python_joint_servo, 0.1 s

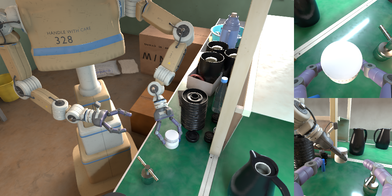R joints 7 3 -41 78 -16 8 94, 397 96 210, 55 83 -5, 84 -55 0, 77, tips 0 -47 146, 0 46 146. L joints 73 36 -126 94 -8 -50 -146, 498 268 128, 70 0 -72, 0 -100 -1, 58, tips 0 36 146, 0 -38 146. Torso joints 620. Camera 1020 -46 861, -72 28 -63, 38 93 -2
right.servo_j([0.127, 0.060, -0.724, 1.355, -0.280, 0.140, 1.646])
right.gripper.move(0.077)
right.move_thumb(0.000, -0.047, 0.146)
right.move_index(0.000, 0.046, 0.146)
left.servo_j([1.281, 0.630, -2.202, 1.648, -0.134, -0.865, -2.549])
left.gripper.move(0.058)
left.move_thumb(0.000, 0.036, 0.146)
left.move_index(0.000, -0.038, 0.146)
torso.move(0.620)

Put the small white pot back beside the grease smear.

right.servo_j([0.127, 0.060, -0.724, 1.354, -0.280, 0.142, 1.645])
right.gripper.move(0.078)
right.move_thumb(0.000, -0.048, 0.146)
right.move_index(0.000, 0.047, 0.146)
left.servo_j([1.192, 0.572, -2.084, 1.499, -0.272, -0.905, -2.396])
left.gripper.move(0.043)
left.move_thumb(0.000, 0.019, 0.142)
left.move_index(0.000, -0.011, 0.141)
